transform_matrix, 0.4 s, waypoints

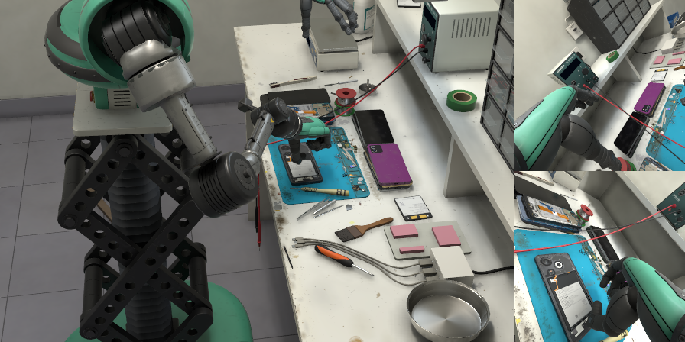R 375 37 812, 18 7 -98, 77 61 18, 13, tips 17 26 106, 17 66 107, 6 43 74, -10 40 65, -21 39 59. L 445 241 1021, 25 -18 -95, -77 55 -31, 96, tips 15 12 123, 21 -106 124, 4 -106 125, -13 -107 122, -28 -104 102. Base. Camera 75 -1509 1888, 9 81 -58, 99 -12 -1
right matrix: -0.614 0.769 0.177 0.375 0.787 0.613 0.069 0.037 -0.055 0.181 -0.982 0.812; gripper: 0.013; thumb: 0.017 0.026 0.106; index: 0.017 0.066 0.107; middle: 0.006 0.043 0.074; ring: -0.010 0.040 0.065; little: -0.021 0.039 0.059
left matrix: -0.582 -0.774 0.251 0.445 -0.814 0.554 -0.178 0.241 -0.001 -0.307 -0.952 1.021; gripper: 0.096; thumb: 0.015 0.012 0.123; index: 0.021 -0.106 0.124; middle: 0.004 -0.106 0.125; ring: -0.013 -0.107 0.122; little: -0.028 -0.104 0.102
base: 0.000 0.000 0.000

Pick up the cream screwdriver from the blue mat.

right matrix: -0.896 0.439 0.066 0.392 0.441 0.897 0.025 -0.025 -0.048 0.052 -0.998 0.800; thumb: 0.017 0.028 0.105; index: 0.017 0.067 0.107; middle: 0.006 0.044 0.073; ring: -0.010 0.041 0.066
left matrix: -0.581 -0.773 0.254 0.445 -0.814 0.555 -0.175 0.242 -0.006 -0.309 -0.951 1.021
